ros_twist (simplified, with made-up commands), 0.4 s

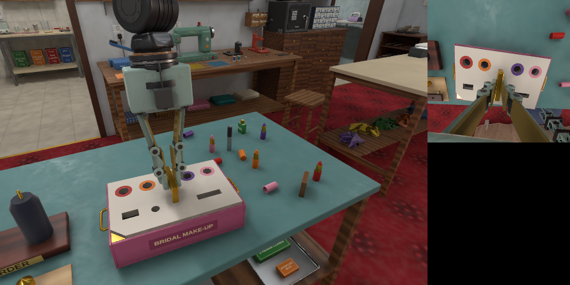R 674 613 125, -15 2 -99, -11 -99 0, 15. Camera 228 739 478, 76 -41 -50, -47 -88 0

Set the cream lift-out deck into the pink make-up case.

twist: {linear: {x: -0.001, y: 0.000, z: -0.002}, angular: {x: 0.00, y: 0.00, z: 0.00}}
gripper: {position: 0.030}
